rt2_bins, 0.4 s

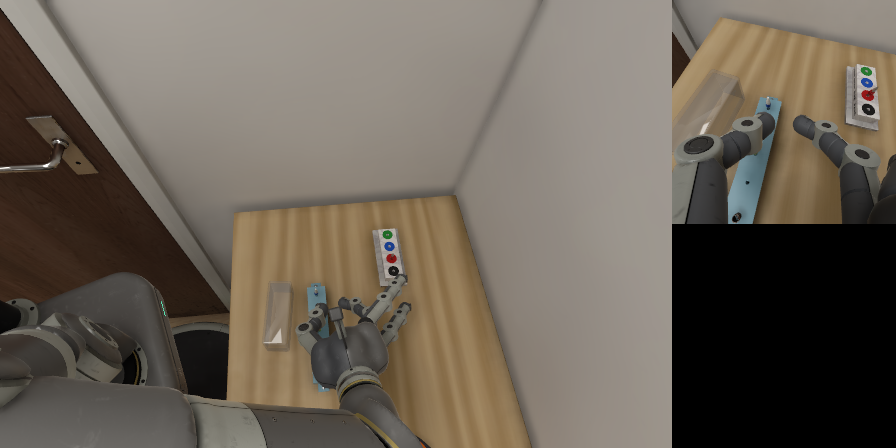R 448 -56 87, 18 77 -61, 98 -19 5, 18, tips 0 -22 176, 30 125 157, 0 20 178, -30 125 157. Camera 354 -250 763, 22 45 -87, 90 -44 0

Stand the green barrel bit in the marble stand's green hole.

0 105 120 99 128 128 135 224 128 128 128 128 128 128 128 128 128 128 128 128
